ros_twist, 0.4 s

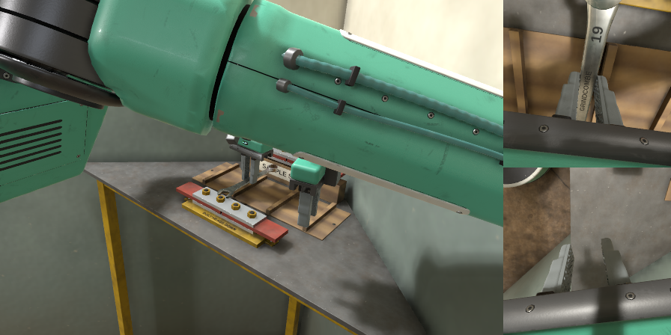R 460 -247 1010, 0 0 -100, 98 22 0, 32. L 642 35 913, 0 0 -100, 4 100 0, 18. Base. Camera -83 -532 1403, 71 55 -45, 63 -78 4

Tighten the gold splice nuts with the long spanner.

right_twist: {linear: {x: 0.000, y: 0.000, z: 0.000}, angular: {x: 0.00, y: 0.00, z: 0.00}}
right_gripper: {position: 0.032}
left_twist: {linear: {x: -0.021, y: -0.005, z: -0.002}, angular: {x: 0.00, y: 0.00, z: 0.00}}
left_gripper: {position: 0.000}
cmd_vel: {linear: {x: 0.000, y: 0.000}, angular: {z: 0.000}}
